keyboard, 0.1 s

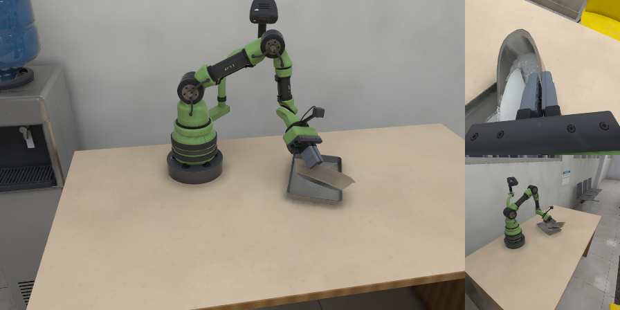R 232 581 947, 38 49 -79, -76 -32 -56, 4. Camera 706, 1 51 86, 100 -1 0

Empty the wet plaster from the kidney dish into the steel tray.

> d2 r1 w2 k1 q1 j1 x4
